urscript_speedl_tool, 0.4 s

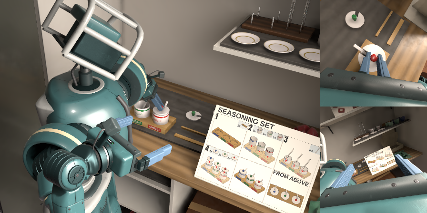R -11 519 679, 68 15 72, 71 11 -69, 110. L 41 977 1494, 55 83 -11, -16 -3 -99, 18. Base. Camera 1089, 2 55 84, 100 -4 0

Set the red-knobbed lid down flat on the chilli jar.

speedl(in_tool([0.000, 0.000, 0.000, 0.00, 0.00, 0.00]), a=5) # right
rq_move(0) # right
speedl(in_tool([-0.005, -0.001, 0.009, 0.00, 0.00, 0.00]), a=5) # left
rq_move(228) # left
set_base([0.000, 0.000, 0.000])
